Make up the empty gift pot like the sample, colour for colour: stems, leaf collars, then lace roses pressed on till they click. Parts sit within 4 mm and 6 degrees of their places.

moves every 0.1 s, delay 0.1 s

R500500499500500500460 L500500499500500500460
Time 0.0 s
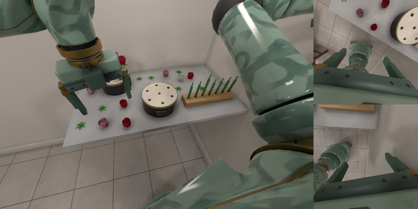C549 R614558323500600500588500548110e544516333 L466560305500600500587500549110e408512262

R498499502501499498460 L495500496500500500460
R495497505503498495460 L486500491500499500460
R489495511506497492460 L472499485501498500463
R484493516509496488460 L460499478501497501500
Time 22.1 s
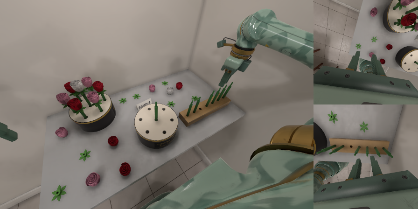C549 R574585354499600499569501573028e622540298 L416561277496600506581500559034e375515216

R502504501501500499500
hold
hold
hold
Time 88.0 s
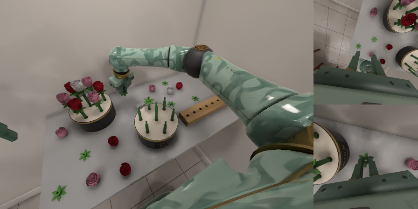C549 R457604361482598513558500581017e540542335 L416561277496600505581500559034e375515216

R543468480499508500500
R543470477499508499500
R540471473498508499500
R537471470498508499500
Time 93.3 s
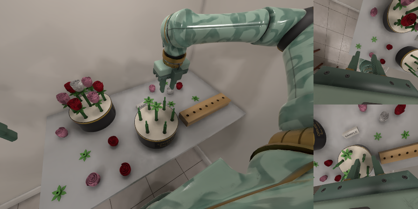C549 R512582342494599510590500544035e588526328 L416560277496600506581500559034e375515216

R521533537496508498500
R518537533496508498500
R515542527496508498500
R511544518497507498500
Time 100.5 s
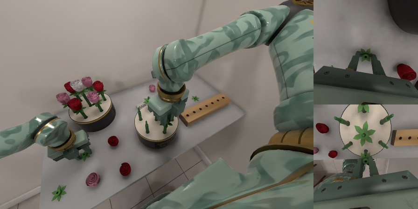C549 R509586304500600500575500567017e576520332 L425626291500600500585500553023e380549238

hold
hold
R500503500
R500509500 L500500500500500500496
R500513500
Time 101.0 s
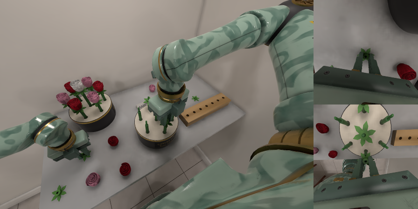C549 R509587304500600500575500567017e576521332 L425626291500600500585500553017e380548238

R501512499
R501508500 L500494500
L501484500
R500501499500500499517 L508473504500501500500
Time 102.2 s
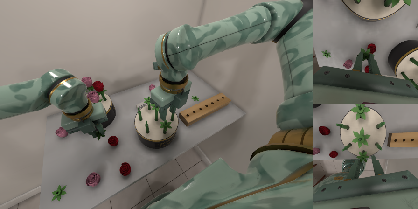C549 R511581311498600501574501567034e585520328 L451596304500600500591500542017e397532260

R519512553505498503500 L541468520500505500500
R519514553506498504500 L541468520501505500500
R519514553506498504500 L542468520501506500500
R517514554506498504500 L540471519500505500500
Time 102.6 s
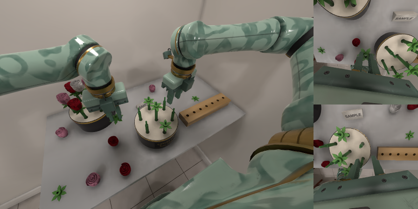C549 R518585333492599507572501570034e597529324 L468582312500600500594500535017e414523269

R513515555506498504500 L536478517500504500500
R510515556506498505500 L527489513501503499500
R506515555506498505500 L515500507
R502514555506498504500 L505505502
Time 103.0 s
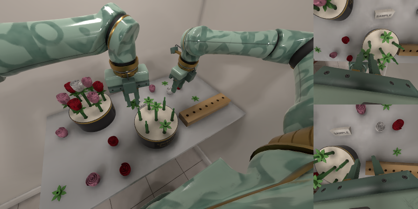C549 R522591356485598513570501572034e599535323 L482575319500600500596500529017e425520273

R498514556506498504500 L501504500500500500500
R495514557506498505500
R493514556506498505500
R492514555506498505500
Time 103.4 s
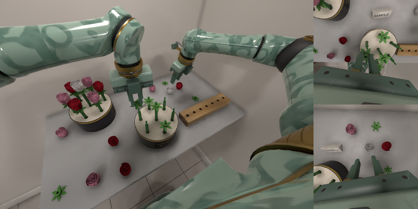C549 R521597379478596519567501574034e592539327 L482576319500600500596500529017e426521274

R491516554507497505500
R492520549506498504500
R493525543505499503500
R494526530504499503500
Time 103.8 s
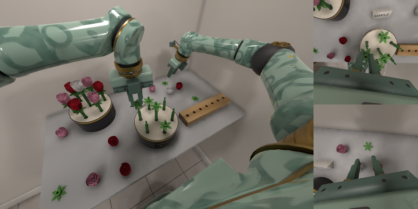C549 R517605400471593524565501576034e579545332 L482576319500600500596500529017e426521274

R496522516
R498514506
hold
R499501500501500500500
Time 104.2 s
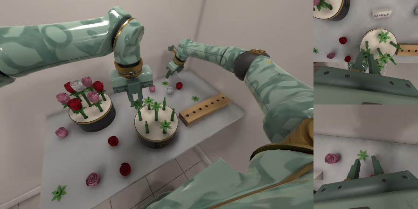C549 R516613407469592525564501576034e574549333 L482576319500600500596500529017e426521274

hold
R500500499
hold
hold
hold
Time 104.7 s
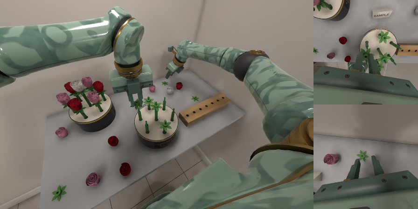C549 R516613407469591526564500576034e574549333 L482576319500600500596500529017e426521274

hold
hold
R499499499 L500499499
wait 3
R495506498 L500505503
R490513496e493503502 L501511506
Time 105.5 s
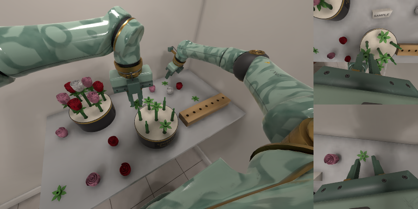C549 R515614407469591526564500577034e574550333 L482577320500600500596500529017e426521274

R488522497e489507502 L501516506
R490525500501500500500 L500517503
R493523501 L500515500
R496515501 L500510499
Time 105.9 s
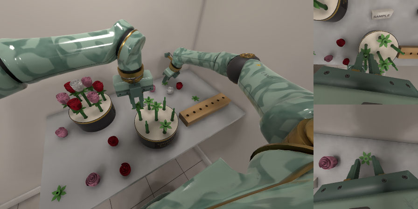C549 R511624406469591526564500577034e569554334 L483583321500600500596500529017e427525275

R499506500 L501505499
hold
hold
hold
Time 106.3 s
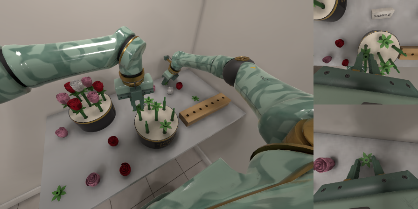C549 R510626406469591526564500576034e568555334 L483585321500600500596500529017e427526275

R500499500500500500479
hold
hold
hold
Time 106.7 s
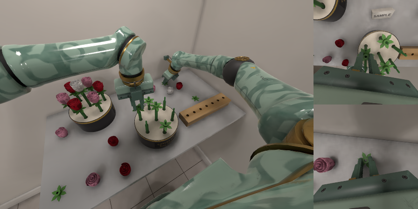C549 R510626406469591526564500577017e568555334 L483585321500600500596500529017e427526275

R500498499 L500500499
R500490498500500500496 L500505499
R500480495 L500511499
R499471485 L500513499e500512502
R498465474 L500510499
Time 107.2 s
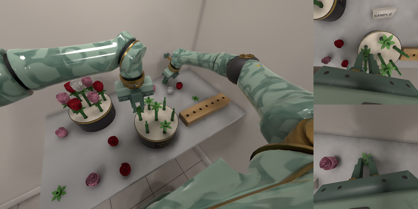C549 R510618403469591527565500576017e573551333 L483589321500600500596500529017e427529275

R498466463 L500505499
R497469457499500500500 L500502499500500500517
R497472454
R497473452e525483490 L500498500
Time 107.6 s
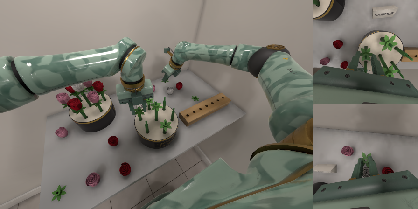C549 R510604385469591528565499576017e586543330 L483590321500600500596500529034e427530275

R497474452499500501500e522484490 L500488500
R497473451 L499478499
R497473452498500500500 L494473494500499500500
R497473452 L488475488500498500500
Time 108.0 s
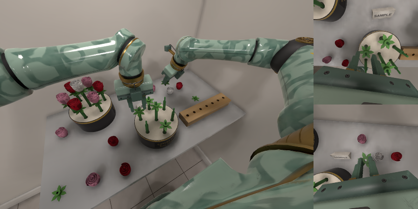C549 R509594367469591527565499576017e595537325 L482583320500600500596500530034e425526274

R496473452499500500500 L476487478500496500500
R496473452 L467501469500494500500
R496473452499500500500 L462512464500492500500
R497474453 L461517463500491500500e455513476
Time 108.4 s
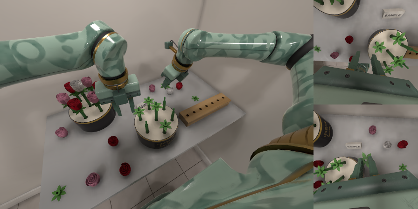C549 R509583348469591527565500576017e599533323 L470582309501600501593499537034e410524268

R498481457 L460519463499491501500e456516473
R498490465499500500500 L460519463499491500500
R498500479 L461520463499491500500
R499505490 L461520462499491500500
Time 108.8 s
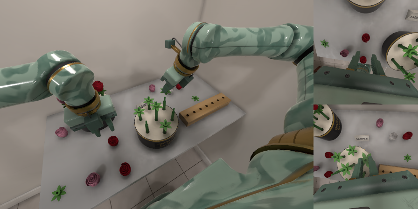C549 R509578334469591527565500576017e599530322 L453589294501600501587499549034e392530255

R500505496 L461520462499492501500
L461519463499492501500
R500500499 L460519463500491500500
L461519463499491500500
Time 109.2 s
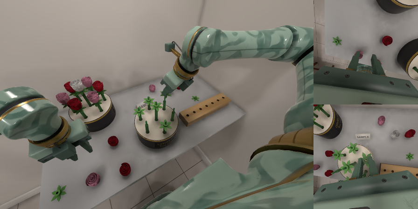C549 R509579333469591527565500576017e599531322 L437598279500600501581499559034e379535236

L461519463499491500500
L462519464499492500500
L465521467500493500500
L470522472500494501500
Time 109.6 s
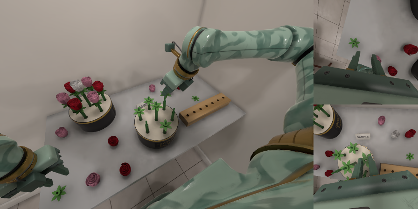C549 R509579333469591527565500576017e599531323 L421606264501600500573499568034e371539213

L481520482500496501500
L491516491
L497509497
hold
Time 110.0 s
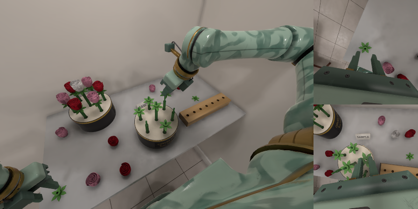C549 R509579333469591527565500576017e599531323 L415613259500600500571500571034e370541205

hold
hold
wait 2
R500504499 L500507500
R500508499 L499515501
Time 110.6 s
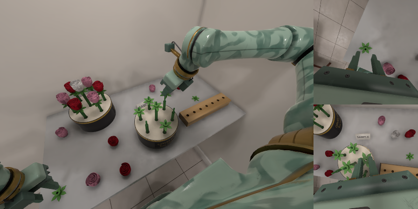C549 R508580333469591527565500576017e599531323 L415614259500600500571500571034e370542205

R500510499 L498523501
R500509500 L499526500500499500500
R500507500 L500521499
R500505500 L500513499500500500500
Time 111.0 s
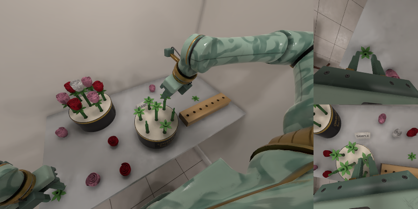C549 R508584333469591527565500576017e599533323 L415624260500600500570500571034e371546207

R501503499 L500506499
hold
hold
hold
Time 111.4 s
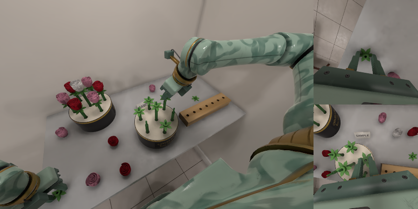C549 R508585333469591527565500576017e599533323 L415626259500600500570500571034e371547207

L500500500500500500479
hold
hold
hold
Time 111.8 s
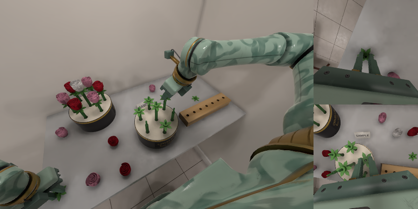C549 R508585333469591527565500576017e599533323 L415626259500600500570500571016e371547207

R500501500 L501498500
R500506500 L501489500
R500511500 L504479502500501500500
R500512499 L513471508500503500500
R501511500 L524467515500505500500
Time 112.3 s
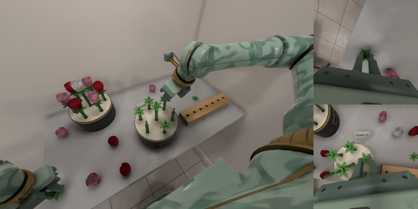C549 R508588333469591527565500576017e598535323 L417618261500600500572500570016e371544209

R501507500500500499500 L533468520500506500500
R501502500500500499517 L538471523500507500500
R500500499500500500500 L540474524499508500500
R500498500 L542474525500508500500
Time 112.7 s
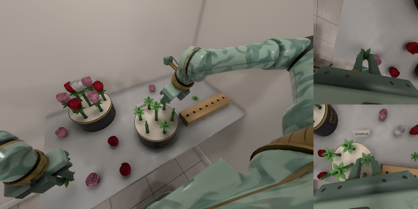C549 R508590333469591527565500576034e598535323 L432606270499600500578501562016e375539228

R500489500 L542475525500508499500
R501479500e502487498 L542475524500508499500
R505474503499501500500e506486495 L541476524500508499500
R512476508498503499500 L542476525501508500500
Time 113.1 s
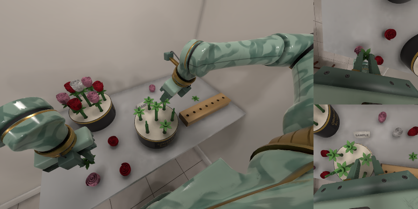C549 R509584334470592527566500575034e599532323 L450596281500600499585501553016e386534248

R523490517497506497500 L542476525501508500500
R533506525495508495500 L541475525501508500500
R539518529494510494500 L541475525500508499500e536487530
R541524530493511494500 L541475525500508499500e538488527
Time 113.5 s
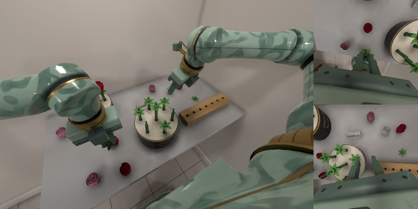C549 R521584343478595523573500568034e605533318 L467585291500600499590500543016e401528262

R542526530493512493500 L541476525501508500500
R541525530493512494500 L541476525501508500500
R541525529492511494500 L539480523501507500500
R541525530492511495500 L535486521501505499500
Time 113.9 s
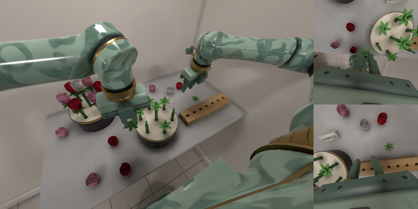C549 R537595356490598515584501555034e609536315 L484575301499600500595501532016e419521271

R540525530492512495500 L524497514
R540525529493512495500 L512505508500501500500
R536526526493510495500 L504506503500501500500
R531527523494509496500e490502509
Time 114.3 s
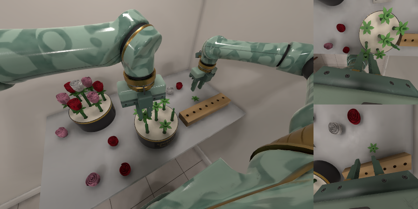C549 R554606369498600504591500540034e607539316 L491576306500600499596500530016e427521274

R520523515496506498500
R509517508499503499500 L499500499
R503510502
hold
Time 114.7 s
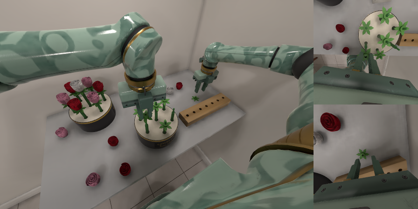C549 R559614373500600500594500535034e605540318 L491576306500600500596500529016e426521274

hold
hold
hold
R496505497 L499506501
R493513495 L499513502501500500500
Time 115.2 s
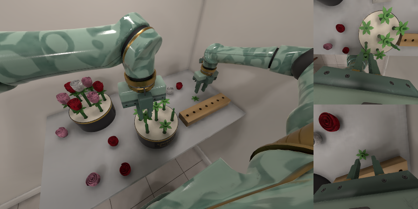C549 R559614373500600500594500535034e604540319 L491576306500600500596500529016e426521274

R492522495 L499517502
R494526497 L500517501
R497522498 L500514500
R500514499 L500510499
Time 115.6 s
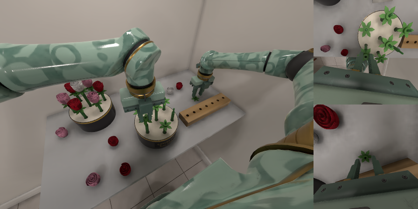C549 R556623371500600500594500535034e602543320 L491583307500600500596500529016e426525274

R501506499 L500505499e499507501
hold
R500500500
hold
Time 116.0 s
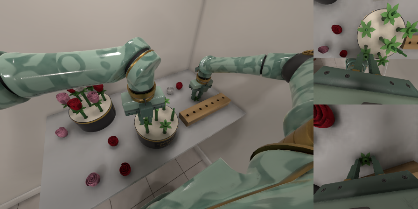C549 R556626371500600500594500535034e602543320 L491585306500600500596500529016e426527275

R500499499500500500479
hold
hold
hold
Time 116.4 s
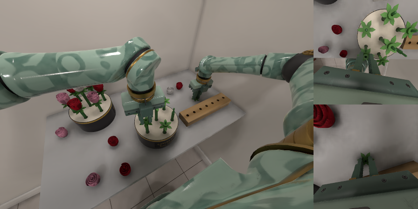C549 R556626371500600500594500535016e602543320 L491585306500600500596500529016e426527275

hold
L500505499
R500498500 L500511499
R499490499 L501513500
R496479496 L501510500
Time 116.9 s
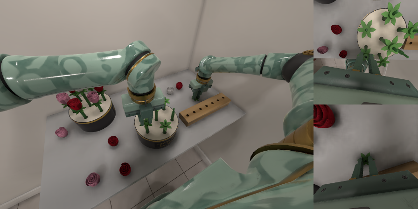C549 R556625371500600500594500535016e602543320 L491588306500600500596500529016e426529275

R489467487500497500500 L500506499
R482461477500495500500 L500502499500500500518
R476461469500493500500
R471464464499493500500 L500497499
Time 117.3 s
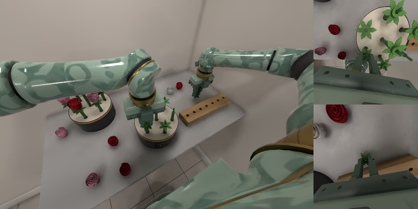C549 R551611365500600501592500539016e606539317 L491590307500600500596500529034e426530275

R470467463498493500500e499488501 L500489499
R469467461498492500500 L498479499
R469466461499492500500 L493473498
R469467461499492500500 L485473497501500500530
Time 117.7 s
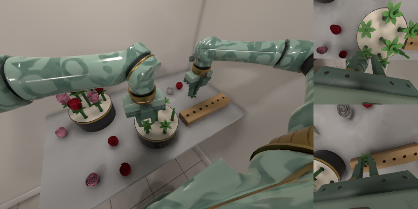C549 R540597349500600501587499549016e605534318 L490585306500600500596500530034e425525274

R469467461499492500500 L469483494502500501500
R468467461499492501500 L456496491503500501500
R468466461499492501500 L449507489504500501500e454505478
R469467461499493500500 L448512489504500501500
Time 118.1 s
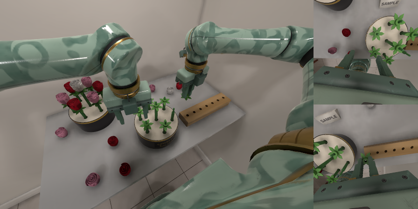C549 R528584334500600501581500559016e599528322 L476579304499600504596499529064e410523267

R472473464499494500500 L448514490504500502500
R476482469499495500500 L448514492504500502500
R484494480 L448513494503500502500
R492504490 L448513497503500501500
